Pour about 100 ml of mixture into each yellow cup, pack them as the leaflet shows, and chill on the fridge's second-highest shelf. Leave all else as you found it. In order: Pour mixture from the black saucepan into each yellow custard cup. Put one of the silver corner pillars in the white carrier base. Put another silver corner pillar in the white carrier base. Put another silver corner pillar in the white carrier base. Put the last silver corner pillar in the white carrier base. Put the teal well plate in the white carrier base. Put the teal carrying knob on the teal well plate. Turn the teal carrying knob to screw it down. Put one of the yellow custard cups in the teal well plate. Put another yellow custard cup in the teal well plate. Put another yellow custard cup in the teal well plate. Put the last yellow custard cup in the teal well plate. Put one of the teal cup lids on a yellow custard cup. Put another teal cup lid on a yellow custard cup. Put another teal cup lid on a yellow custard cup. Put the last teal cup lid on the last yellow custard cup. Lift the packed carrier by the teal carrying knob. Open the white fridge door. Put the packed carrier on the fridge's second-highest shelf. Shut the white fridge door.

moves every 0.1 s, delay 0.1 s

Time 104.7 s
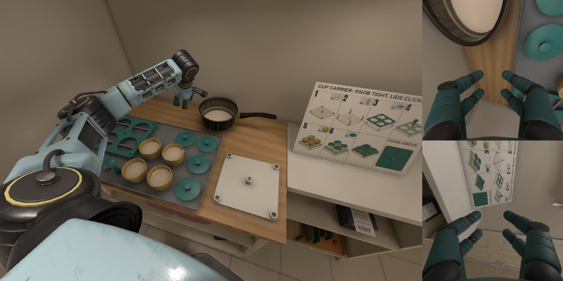C548 R636594272543520588509402518036t519474631i519526631m481526631r481474631e571603162 L456608402479591535461525411030t519523631i519477631m481477631r481523631e416561322 E532549

L331511457477499502500e439470451
L345511442480496495500e448476446
Re501501501 L362512431484495491500e456483444
L383514425488494488500e464489445
L404516424492493487500e471496447
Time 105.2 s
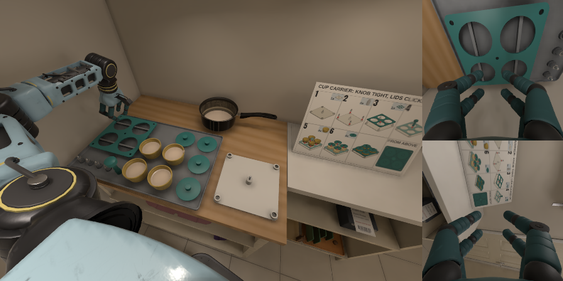C548 R636594272543520588509402518036t519474631i519526631m481526631r481474631e572603162 L394613384479597508462500408030t519523631i519477631m481477631r481523631e397551304 E532549

L424518428495493487500e478500454
L442516437497494488500e485501460
L459514449499495491500e489503468
L474510464500497494500
L486505479500498497500
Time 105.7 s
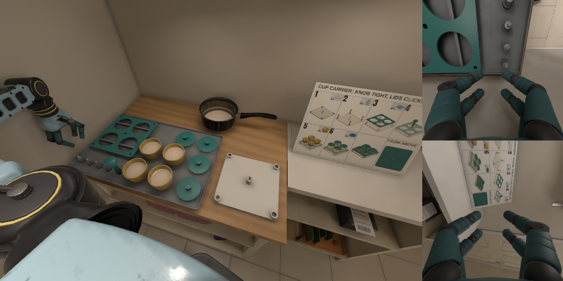C548 R636594272543520588509402518036t519474631i519526631m481526631r481474631e572603163 L361621354498600500470499404030t519523631i519477631m481477631r481523631e388551282 E532549

hold
hold
L501499499
hold
hold
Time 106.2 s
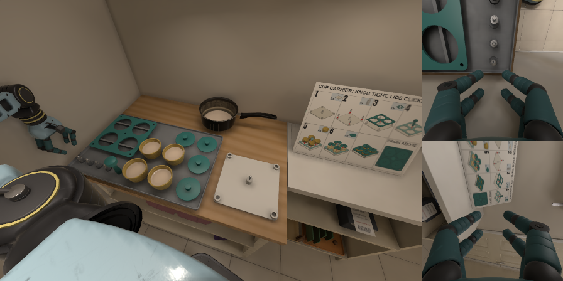C548 R636594272543520588509402518036t519474631i519526631m481526631r481474631e572603162 L359622350500600500472500404030t519523631i519477631m481477631r481523631e387551281 E532549

L501503499
L501509499
L502518499
L502525498
L502529498
